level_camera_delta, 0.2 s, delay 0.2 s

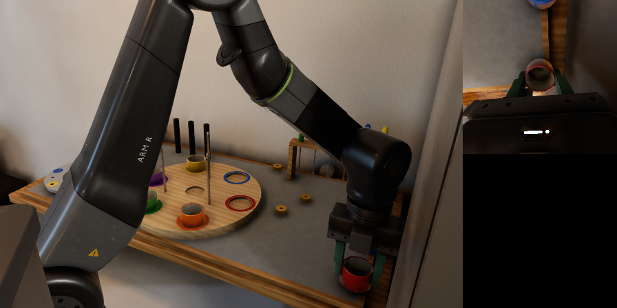R 218 465 499, 0 100 0, 89 0 -45, 52. Base. Camera 511, 0 42 91, 100 1 0

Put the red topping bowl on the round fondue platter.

R460484550500506500496 B500500500
